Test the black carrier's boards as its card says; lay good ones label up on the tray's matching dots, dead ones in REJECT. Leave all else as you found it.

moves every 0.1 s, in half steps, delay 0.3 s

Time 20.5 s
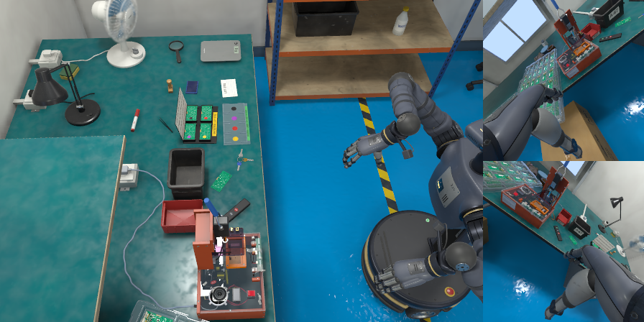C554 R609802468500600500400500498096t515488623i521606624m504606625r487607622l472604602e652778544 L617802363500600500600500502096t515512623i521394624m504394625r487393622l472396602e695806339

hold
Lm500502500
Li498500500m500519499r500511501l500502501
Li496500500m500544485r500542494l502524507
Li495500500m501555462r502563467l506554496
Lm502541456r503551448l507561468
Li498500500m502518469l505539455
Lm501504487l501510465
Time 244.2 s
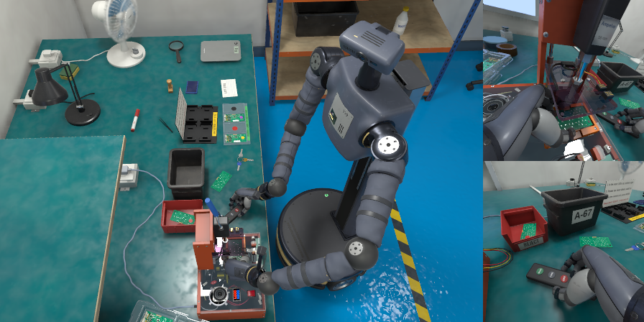C554 R495877464460582459428500570019t515523624i515570625m507544572r490540564l479539558e557838542 L495854406497566575600500504028t515483624i515423625m506457573r490460565l479461559e587781375

Ri503474492m500500497r500500497
Rm500500497r500500497l500500498
R500498500m500500497r500501497l500500498
R500488500 L500496498504500503500t500499500
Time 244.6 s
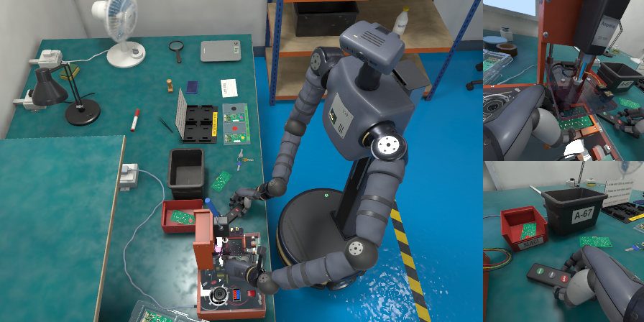C554 R495877464460582459428500570019t515523624i514569625m507544568r490540560l479539554e557838542 L495854406497567575600500504028t515484625i515424625m506457574r490460566l479461559e587781375

R500474500t502525493m500500497l500501498e491498504 L503490493507500505500
R504458501504496501500 L511482476507500505500
R508446502508492502500m500501498r499501499 L520476461507500503500t500499499
R514438503516486503500 L536472452506500501500
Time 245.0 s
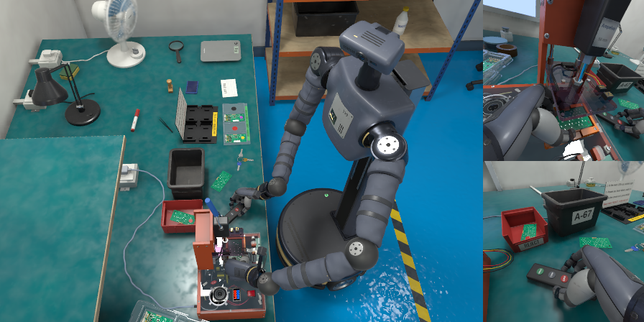C554 R495875464460582459428500570019t515523624i514570625m507544565r491541557l479539552e557838542 L495853405496565576600501504028t515484625i515424625m506457574r490460566l479461559e588782374

R520434504521478506500r500501499l500501500 L550472453
R522436504525474507500e473492511 L562472461498500500500
R524438505527474507500e470490508 L566476472496502499500
R522436504527476507500r499502499l500501499e471490503 L552484482496502499500
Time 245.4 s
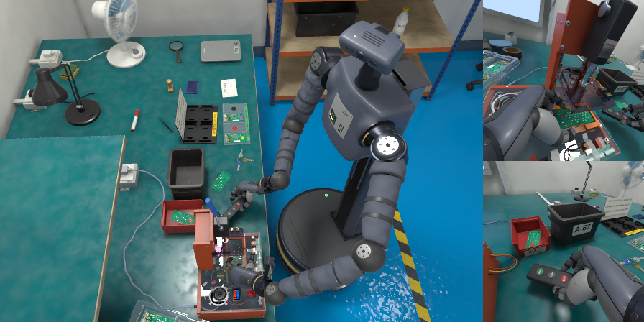C554 R498862464462585464422491561020t515523624i514569625m507545563r490541556l478540551e554837544 L502847396495562579600503504027t515482624i515424625m506457574r490460566l479461559e595780371

R524438505526476505500e471490501 L532490490496500499500
R522438502526476505500e470486498 L515496497498500500500
R522438502525474507500e468484496 L504498499
R522438502525474507500e467484494
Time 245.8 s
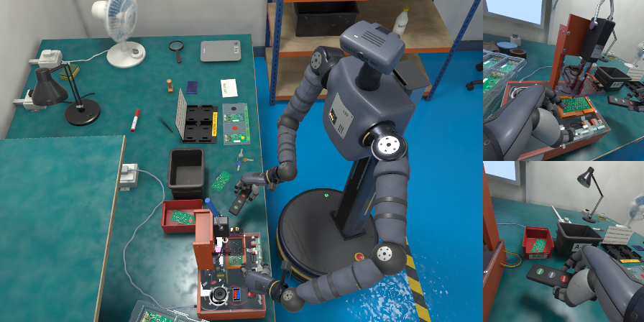C554 R503849466464590474412477543020t515523624i515569625m507545563r490543556l478542551e548835545 L513844391495564577600503504027t515483624i515424625m506457574r490460566l479461559e606775368

R524438505526474505500e467482490
R524440505526476505500e468480488
R520446504523478506500e472480485
R516462501517484505500e490492486
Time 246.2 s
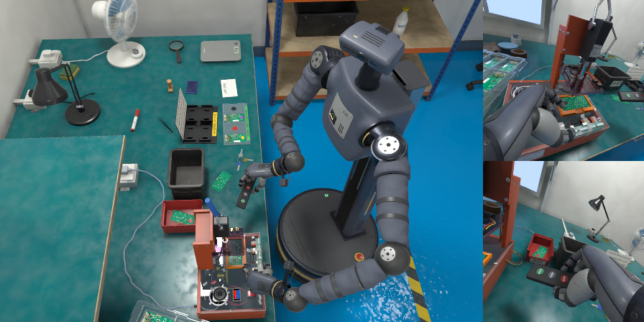C554 R508836467464592484408467520020t515522624i515569625m507545563r489543555l478542550e541831543 L514843391495564577600502504027t515483624i515424625m506457574r490460566l479461559e606775368

R510476500510490502500e506502489
R504488501e507504493
Re502502498
hold
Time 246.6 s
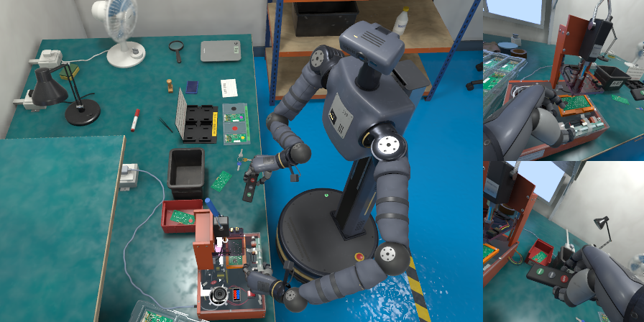C554 R511827467462592492407463504020t515522624i515569625m507545563r489543555l478542550e538829541 L514843391496564577600502504027t515483624i515424625m506457574r490460566l479461559e606775368

R500500500
L500498500
L500486498500500502500
L499468496501500504500
L498438491502500509500
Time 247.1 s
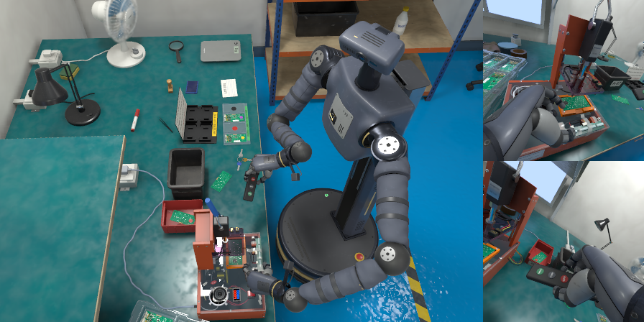C554 R511827467462592492407463504020t515522624i515569625m507545563r489543555l478542550e539830541 L514843391495564577600502504027t515483624i515424625m506457574r490460566l479461559e606775368

L498414489504500513500
L496400487505500515500
L492394486505500515500
L485394491506502513500
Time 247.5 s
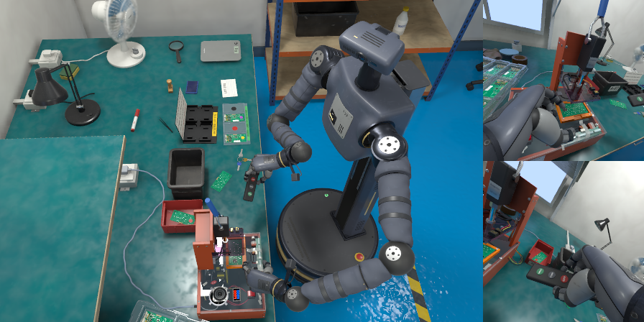C554 R511827467463592492407463504020t515522624i515569625m507545563r489543555l478542550e539830541 L513831389492563577600508504027t515483624i515424625m506457574r490460566l479461559e610771367

L476396499506502513500
L464402509508502514500
L452406517508502514500
L443414524506502511500
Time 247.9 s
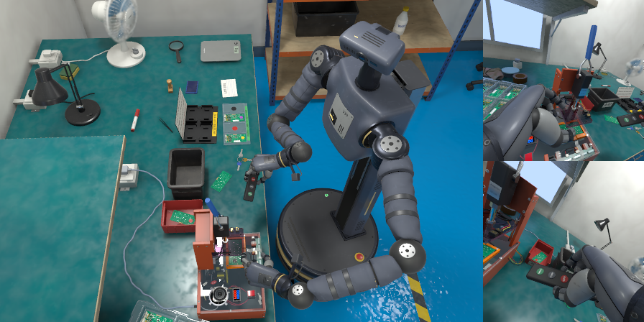C554 R511827467462592492407463504020t515522624i515569625m507545563r489543555l478542550e539830541 L510809388486559580598519504027t515483624i515424625m506457574r490460566l479461559e614766366

L435420528506502509500
L431424531506500509500e444478506
L430424535506500509500e441478509
L432426536506502509500
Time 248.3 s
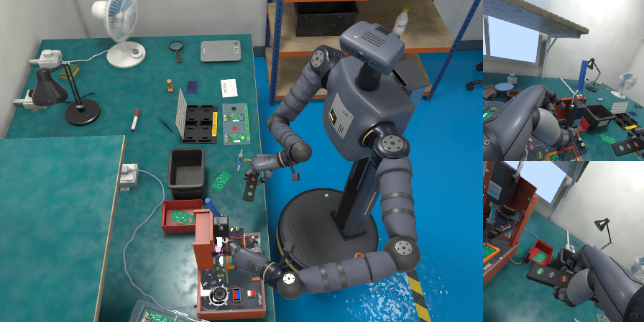C554 R511827467462592492407463504020t515522624i515569625m507545563r489543555l478542550e539830541 L498790392482553583596527503027t515483624i515424625m506457574r490460566l479461559e606763367

L436434537506502509500
L449462543
L464492548501500504500
L485512548501500504500
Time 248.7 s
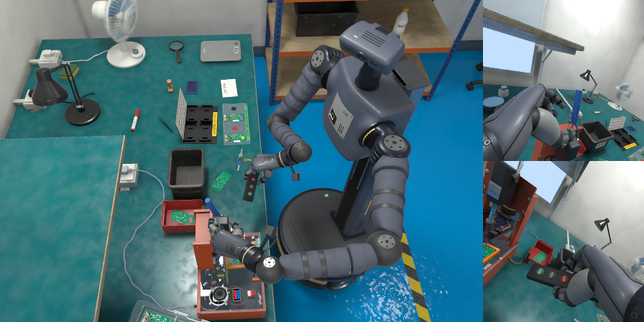C554 R511827467462592492407463504020t515522624i515569625m507545563r489543555l478542550e539830541 L483774400480548585594533503027t515483624i515424625m506457574r490460566l479461559e593760369

L504516542501498506500
L534510525499498516500
L561502512499500526500
L575506502498500530500
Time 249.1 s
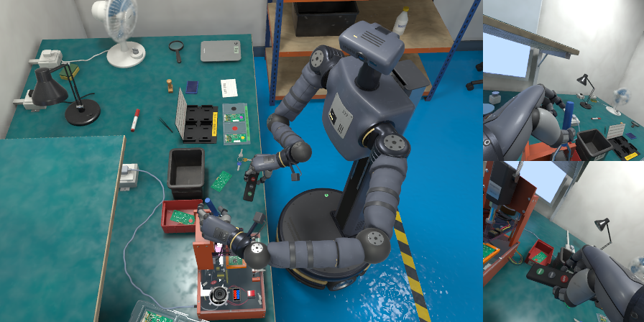C554 R511827467463592492407463504020t515522624i515569625m507545563r489543555l478542550e539830541 L479775410478547586593536504027t515483624i515424625m506457574r490460566l479461559e591761370

L577514503498500532500
L573524504500500533500i500503500
L569534503500502533500i500504500
L563544502500502531500i500505500
